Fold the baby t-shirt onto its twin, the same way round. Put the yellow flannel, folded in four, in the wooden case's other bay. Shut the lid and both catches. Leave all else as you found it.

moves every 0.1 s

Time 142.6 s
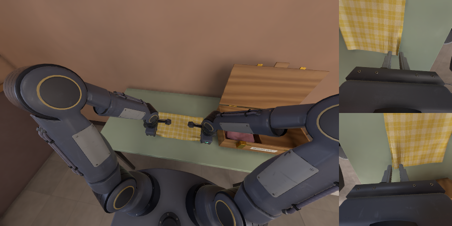C551 R546653323502599514518486597020e572535272 L477653335503599514482514403020e441533292

hold
hold
R500495500499502500503 L500494499500497500503
R500489501498505501508 L501488499500493499508
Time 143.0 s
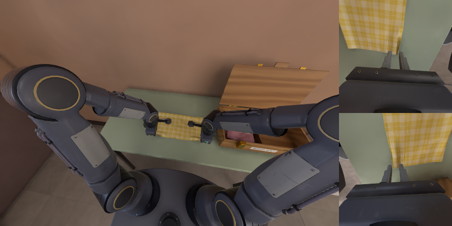C551 R546651323502599513520487597020e572535272 L477651335502599514486514402020e441533291

R501483503498509501500 L502482499500489499500
R501480505498511501511 L502480498499486499511
R500480508498513502500 L502481499499485498500
R500483510499514502503 L502484499500486498500
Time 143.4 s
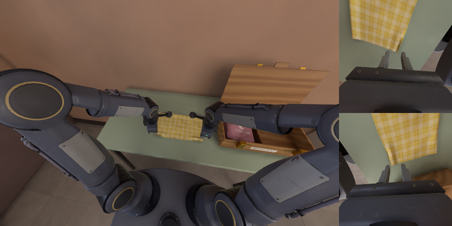C551 R546643326502600510537490592034e573534268 L477643335502599513506513401031e438532286

R500485512499515501500 L503485499500486498500
R500485514499515501503 L503485498500486498505
R499486517500515502500 L503487499500485498500
R499487519500515502503 L504488499500486498503
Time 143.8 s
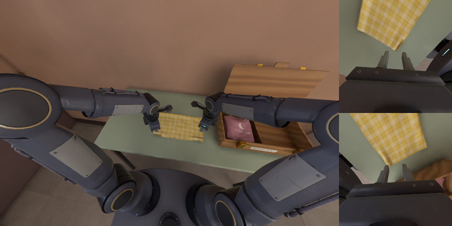C551 R546637333501600508558492581040e572534269 L479637335502599514528513405039e436531282

R499488521500515501500 L504489499499486498500
R499489523500515501500 L504490498499486498503
R499491525499516501500 L503492498500486498500
R499492526499515501504 L504494499500486498500
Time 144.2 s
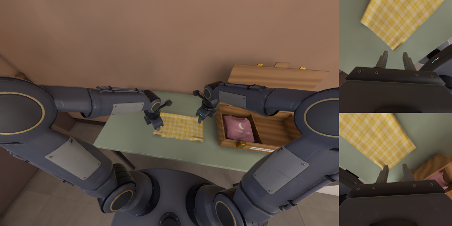C551 R546633344502600507576494565044e569535275 L481633334502599513548511413042e435531280

R498495522500512501500 L504496499500489498500
R498497517501508501500 L503498498500492499500
R499498508500504501500 L501499498
L500499499500499500500
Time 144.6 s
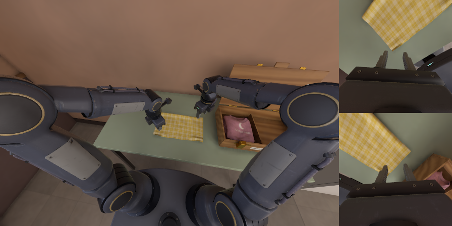C551 R546632350501600506582496557044e567537280 L482633334502599513557510418042e436530279

hold
hold
R494500504500504500500 L507500498500496499500
R488500509499508500500 L514501497500492499503
R481502515498512500500 L521504496500488498500
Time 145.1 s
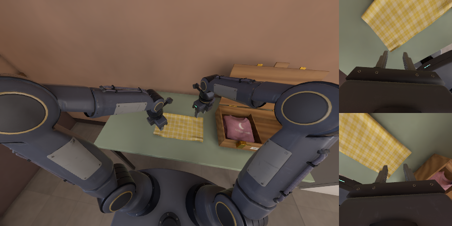C551 R543632353501600505585496552044e565538283 L485633333502599513562509422042e437530280

R478505517498515500500 L525506496500485497500
R477507517498517500500 L525507495500483497500
R477509515497517500500 L524508495501483498500
R478510514497517501500 L523510496501483498500
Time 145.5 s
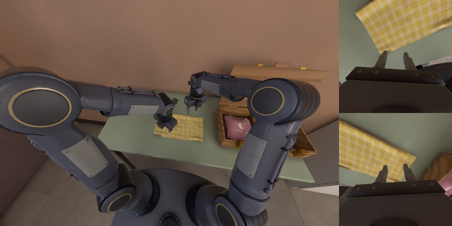C551 R533635360502600501595498530044e557543293 L495636332502599514579507439045e446530284

R480512512497518501500 L522512496500483497500
R482513510498517500500 L520513497500483497500
R483514508498516500503 L518514497501484497500
R483516506498515501500 L517515497501485497500
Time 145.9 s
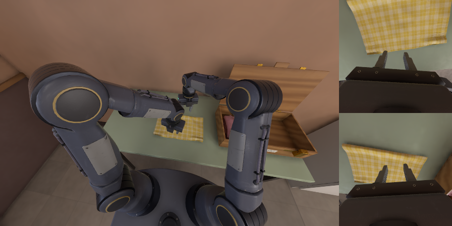C551 R525641365501600496600499504044e549549301 L504642330502599515592504462045e457531286

R485518504499513500500 L516516498500487497500
R486522503500511500500 L514520499500489498500
R489525502500510500500 L512522499500491498500
R493524501500507500500 L508521500500493499500
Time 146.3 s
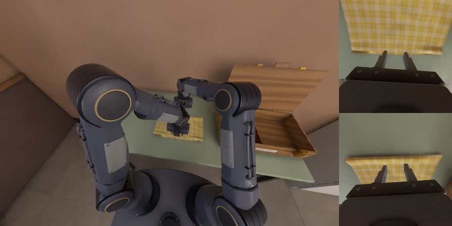C551 R519651367500600494599499486047e543555306 L511651330503599516598501479045e468534289

R497519500501504500500 L503518501500496499500
R499514499 L501513500
R500508499500500500500 L500508499
R500503499 L499504499
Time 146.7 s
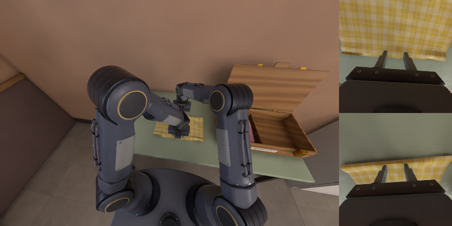C551 R518658367500600495598499482047e542557308 L512657330503599516598500482045e474536292

R500500499500500500497
hold
hold
R500499499500500500496
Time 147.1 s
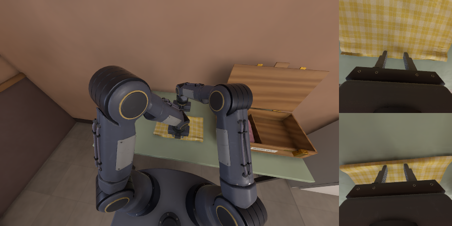C551 R518658367500600495598499482044e542557308 L511658330503599516598500482045e474536292

hold
R500500500500500500503
hold
R500499499
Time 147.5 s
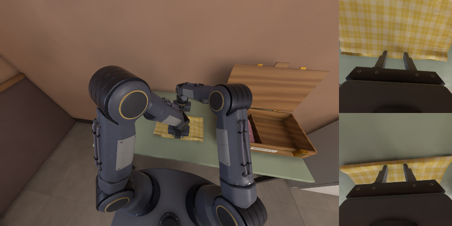C551 R518658368500600495598499482046e542558308 L511658330503599516598500482045e474536292

hold
hold
hold
R500501499 L500501500
R500504500 L501503502
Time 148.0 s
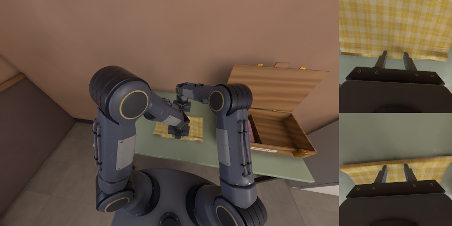C551 R518658367500600495598499482046e542558308 L511658331503599516598500482045e474537292

R500506501 L501504503
R500506501501499501500 L501504503500500501500
R500505500 L501504503
R500505499500500500500 L500503502
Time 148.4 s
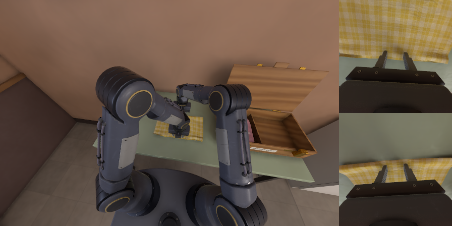C551 R518660368499600496599500483046e542559310 L512660332503599516598500482045e476538294

R500504499
R500503499
L499502500
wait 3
R501502499500500500493 L500502500500500500494
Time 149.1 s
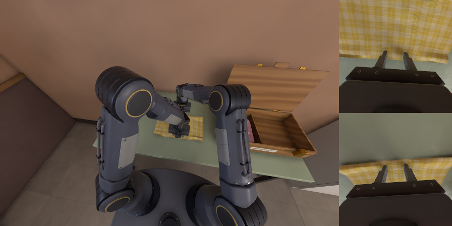C551 R518660368499600495599500483046e542559310 L512659332503599515598500482045e475538294

hold
R502502499500500500490 L501502499500500501490
L501502499501500501490
R503503499500500500490 L501502499501500500490
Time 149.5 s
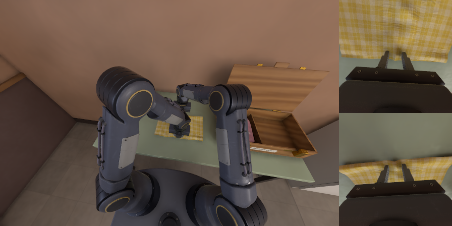C551 R519660368499600496599500483034e542558309 L513659332503599516598500482035e476538294

R502503498500500500494 L500502499500500500495
R502502498499500500490 L501502499500500500490
R502502498499500500496 L501502499500500501490
R502503498500500500497 L501502498500500501496
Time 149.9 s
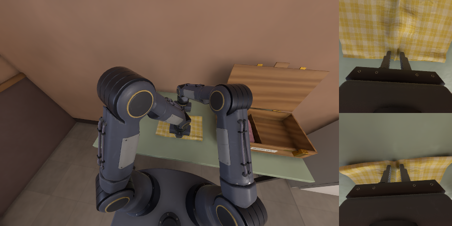C551 R519660368499600496599500483024e543558309 L513659332503599515598500482022e476538294

R503503498
R503503498499501499492 L501502499500500500495
R503503498499501500490
R502503498500500500496 L501503498500500500496
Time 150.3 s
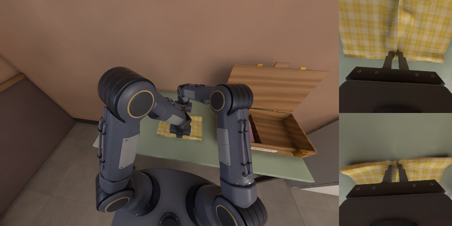C551 R520660368499600496598500482016e543558309 L514659332503599515598500482013e476538294

R503503498
R503503498499500500492 L501502498500500501496
R503503498 L502502498
R503503498 L502502499500500500497
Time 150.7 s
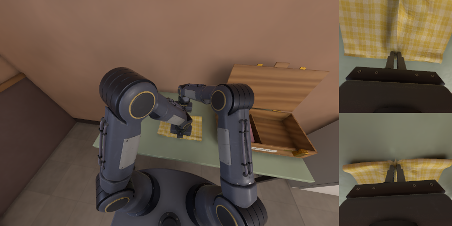C551 R521660368499600495598501483007e544558309 L515659332502599515598500482004e477538294

R503503498500500499497 L501503499
R503503498 L501502498
R503503498 L502502498
hold
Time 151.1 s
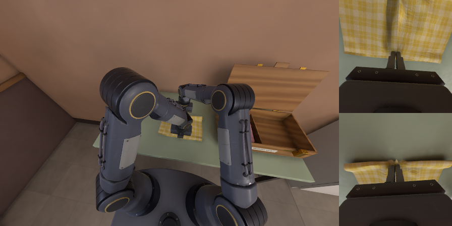C551 R521660368499600496598500483003e544558309 L515659332503599516598500482004e477538294

hold
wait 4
R502501499 L500501499
R502499499 L500499499
R502494499499500500500 L500494498
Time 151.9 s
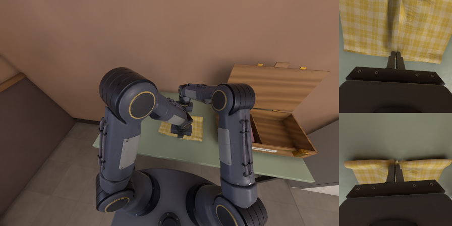C551 R522660368499600495598500483002e544558309 L515659332503599515598500482004e477538294

R501489498 L500489498
R500485499 L500486498
R499482499 L500483499
R500479499501500500500 L499480499501500500500
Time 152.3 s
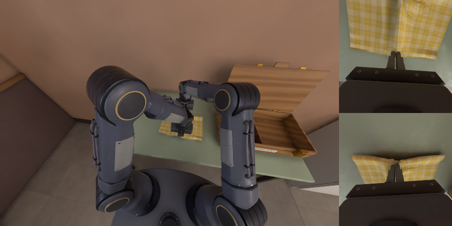C551 R522653367499600495598500483002e545555307 L515652331503599516598500482004e473536291

R500476499 L500477499502500500500
R500473499502500499500 L500473499
R500469500 L500469499502500500500
R500467499502500500500 L500467498502500500500
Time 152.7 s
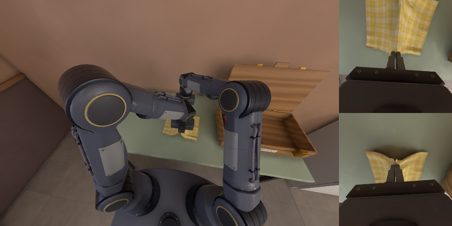C551 R522640367500600497598500483002e546550302 L515640331503598518598500482004e466532286

R501466499 L500466499502500500500
R500466499502500499500 L500467499
R499467500502500499500 L500467499502500500500
R500467499502500500500 L499467498502500500500
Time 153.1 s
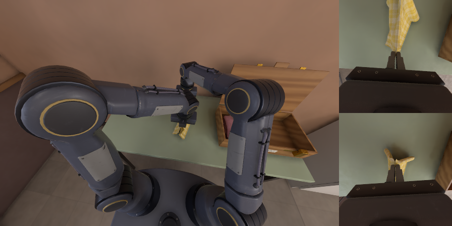C551 R522626367500600500598500483002e547546297 L515626331504598521598500482004e458530280

R501467499502500500500 L500467499502499500500
R500466499502500499500 L500467499503499500500
R500466500503500499500 L500467499503500500500
R500465500 L500464499
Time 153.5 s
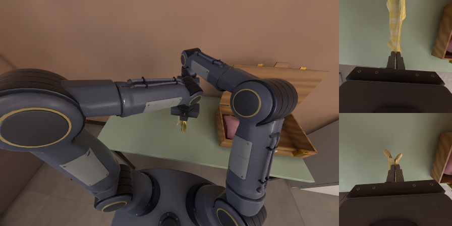C551 R522611367501600504598500483002e547542292 L515611331504597525598501483004e452528276

R500466499502501500500 L500466498502500499500
R500472499502500500500 L500473498
R500480499502500500500 L500480499502500500500
R500489500 L500489499
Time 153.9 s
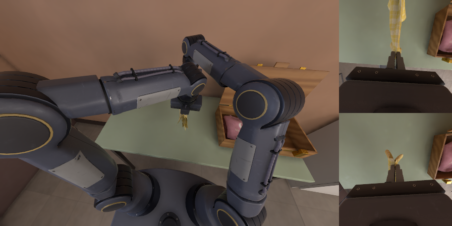C551 R522600367501600506598500482002e548541290 L515600331505596527598500482004e447528274

hold
L500499499
hold
hold
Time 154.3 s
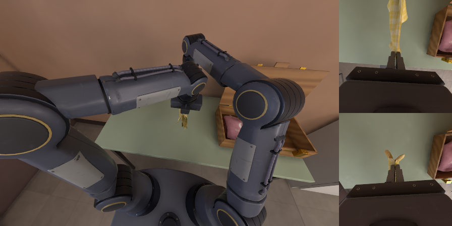C551 R522600367501600506598500482002e547541290 L515600331505596527598500482004e447528274

hold
hold
hold
hold
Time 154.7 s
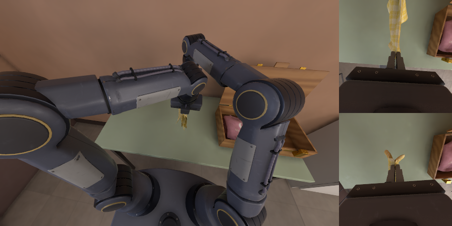C551 R522600367501600506598500482002e547541290 L515600331505596527598500482004e447528274

hold
hold
hold
hold
